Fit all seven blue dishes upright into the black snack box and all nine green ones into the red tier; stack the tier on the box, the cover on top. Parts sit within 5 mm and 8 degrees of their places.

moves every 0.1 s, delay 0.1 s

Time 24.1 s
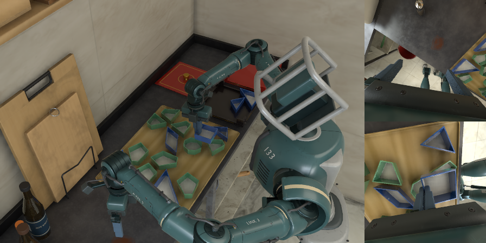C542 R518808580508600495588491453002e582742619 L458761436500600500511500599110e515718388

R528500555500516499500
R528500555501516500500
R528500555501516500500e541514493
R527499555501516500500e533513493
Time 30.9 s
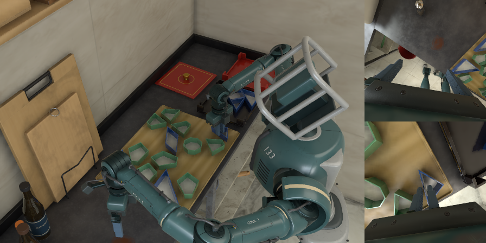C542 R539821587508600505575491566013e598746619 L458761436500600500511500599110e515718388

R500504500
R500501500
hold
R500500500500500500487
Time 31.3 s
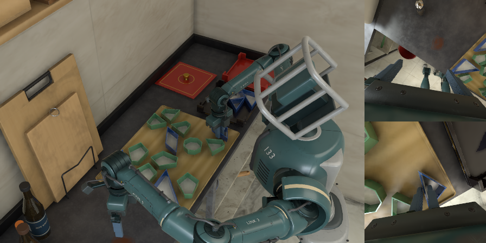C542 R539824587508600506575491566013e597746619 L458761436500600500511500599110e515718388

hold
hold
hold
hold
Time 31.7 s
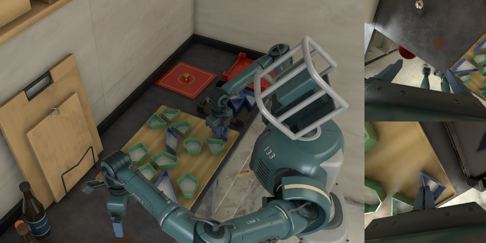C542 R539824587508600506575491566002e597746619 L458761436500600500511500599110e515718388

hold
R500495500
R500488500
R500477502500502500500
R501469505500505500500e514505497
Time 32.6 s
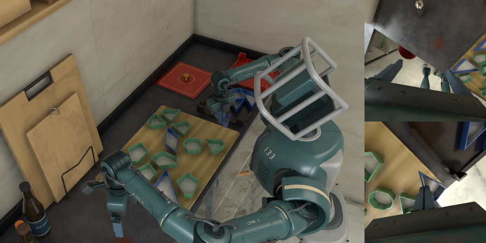C542 R540808595508600503590491543002e605748617 L458761436500600500511500599110e515718388

R508499539501538500500e517508494
R508500539500538500500
R507500539500539500500
R508500539501539500500
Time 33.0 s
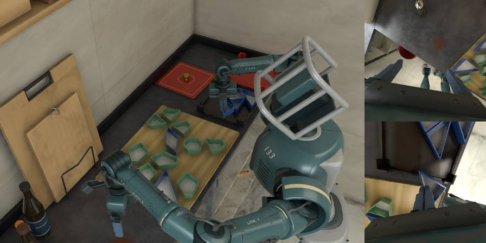C542 R544808611509600498599491487002e613751615 L458761436500600500511500599110e515717388

R508500539501538500500e505503498
R507500539500538500500e502503499
R507499539500539500500e502503499
R507499539501539500500e499501500
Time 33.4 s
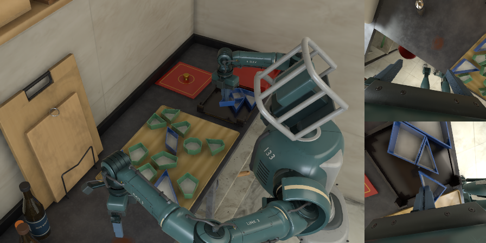C542 R547808628506600493575490435002e616752614 L458761436500600500511500599110e515718388

R507500539501538500500e497501501
R506500538500538500500e495500502
R506500539500538500500e492500503
R506499539501538500500
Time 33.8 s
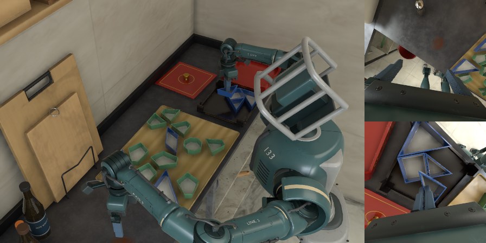C542 R550808647501600490520490402002e614752615 L458761436500600500511500599110e515718388

R507499539501538500500
R507501538500537500500
R505503534500533500500
R504506526501526500500
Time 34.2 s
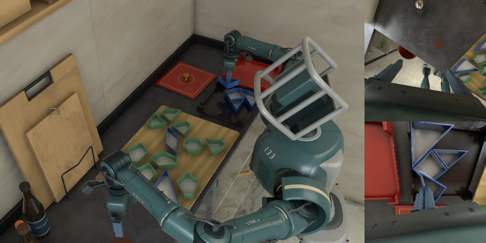C542 R552808662497599490471490405002e610750616 L458761436500600500511500599110e515718388

R503508516501516500500
R501509507500506500500
R501507502
R500503500500500500500
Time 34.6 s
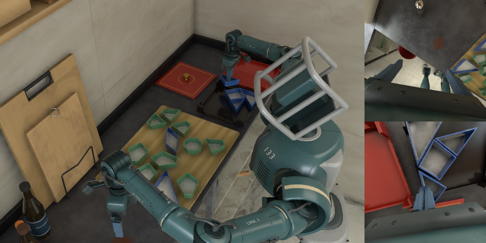C542 R553811668495600491453490412002e606749617 L458761436500600500511500599110e515718388

hold
hold
hold
R500505500
R500512501
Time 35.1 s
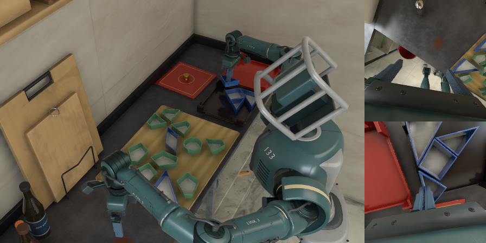C542 R553812668495600492453490412002e606749617 L458761436500600500511500599110e515718388

R500518501e497502500
R500521501e496503500
R500519501e496501500
R500514500e496497501
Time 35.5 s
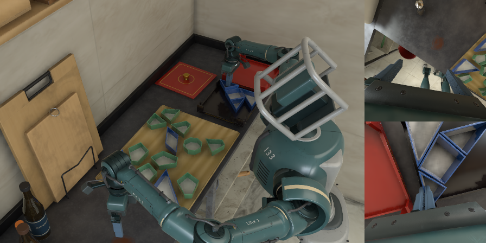C542 R553821668495600492453490412002e604749618 L458761436500600500511500599110e515718388

R500508500
hold
hold
hold
R500501501
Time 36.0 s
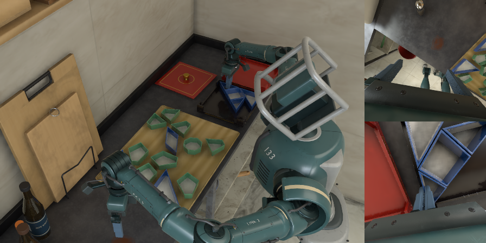C542 R553822668496600492453491412002e603748618 L458761436500600500511500599110e515718388

hold
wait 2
R500500500
hold
hold
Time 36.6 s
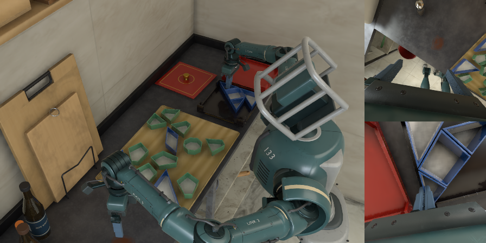C542 R553822668495600492453490412002e603748618 L458761436500600500511500599110e515718388

hold
R500500500500500500511
hold
hold
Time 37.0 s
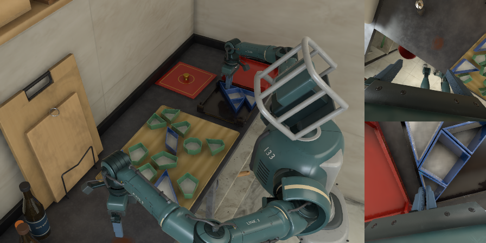C542 R553822668495600492453490412013e603748618 L458761436500600500511500599110e515718388

hold
hold
R500496500
R500490500
R498480497500499500500
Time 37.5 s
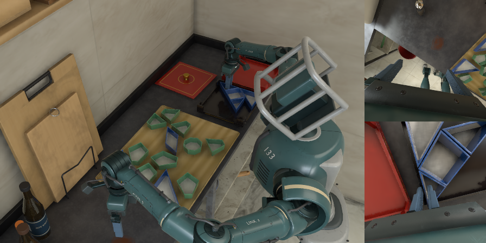C542 R553821668495600492453490412013e603748618 L458761436500600500511500599110e515718388

R494474492501496500500
R485479481501491500500
R475489469501485499500
R467496460501481499500
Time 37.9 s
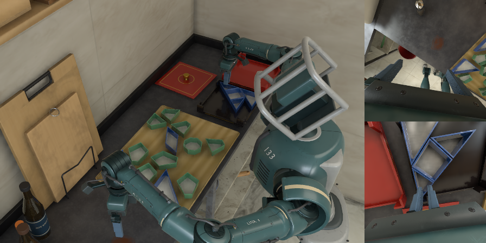C542 R549812662496600493461492408013e607749617 L459761436500600500511500599110e515718388

R464499455501478499500
R464501453502477500500
R464501452502477500500
R464500451501477500500
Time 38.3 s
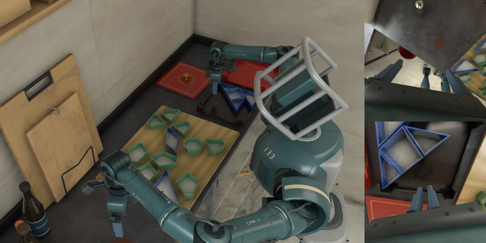C542 R534812643499600495493495400013e604747618 L458761436500600500511500599110e515718388

R466500451501477500500
R468500450501477500500
R469500450501477501500
R471500449501477501500
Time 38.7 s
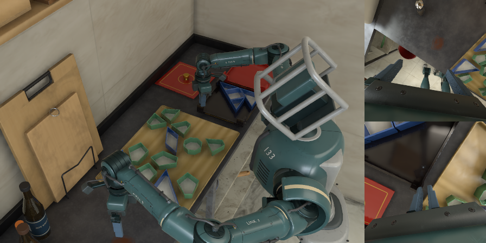C542 R519812621501600498527497404013e594745619 L458761436500600500511500599110e515718388

R473500448501477501500e468491499 Le500500500
R475500448501477501500
R476499447501477501500
R479501446501477501500
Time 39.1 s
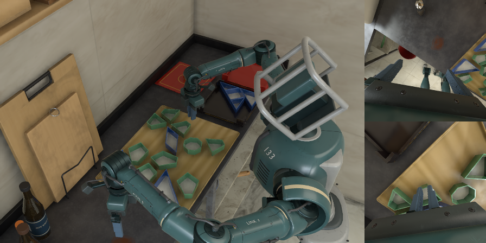C542 R508812599500600500559500419013e580741619 L458761436500600500511500599110e515718388

R480500446501477502500
R482500444501477502500e460491488
R484500443501477502500e459490485
R486500442500477502500e459493482
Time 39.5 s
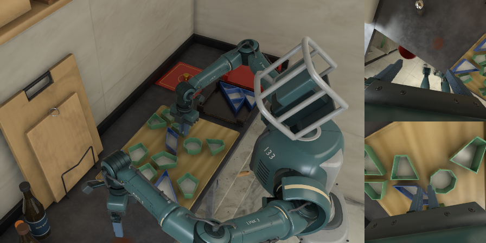C542 R499812572497600502585504448013e559737613 L458761436500600500511500599110e515718388

R488500442500477501500e459494479
R490500441500477501500e459496476
R491500440500477502500e460496472
R492500440500477502500e462497470
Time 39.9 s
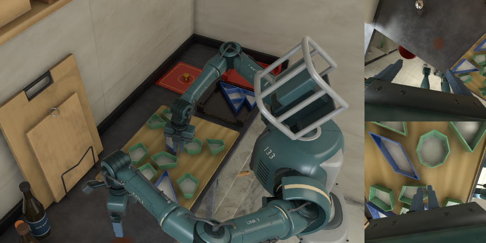C542 R495812550495600501597505476013e545735605 L458761436500600500511500599110e515717388

R493500440500477502500e462498464
R494499439499477502500
R495500442499478502500
R496504450499481502500
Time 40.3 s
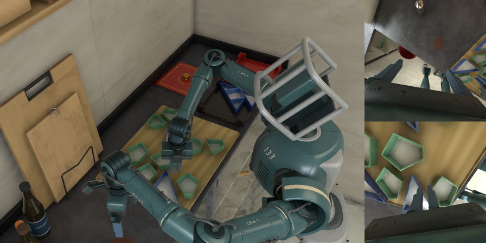C542 R492812520492600499599508514013e526735586 L458761436500600500511500599110e515718388

R498508462500486502500
R499509479500492501500
R499509491
R499506498
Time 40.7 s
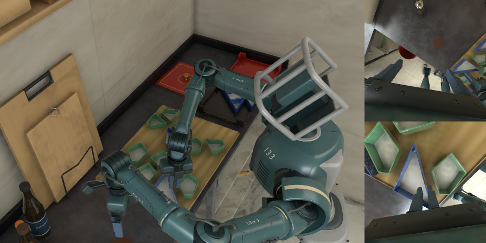C542 R491815510491600498596509528013e520737578 L458761436500600500511500599110e515718388

R500503500
hold
hold
hold
R499503502
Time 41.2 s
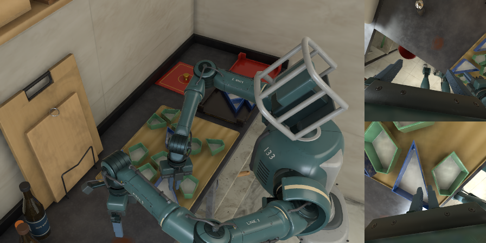C542 R491816509491600498596510528013e520738578 L458761436500600500511500599110e515718388

R498507504500499500500
R498513503
R499517501
R500515499
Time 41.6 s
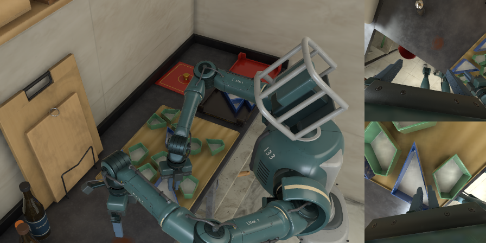C542 R490819511491600498595509529013e520740578 L458761436500600500511500599110e515718388

R500509500e499502498
R500504500
hold
hold
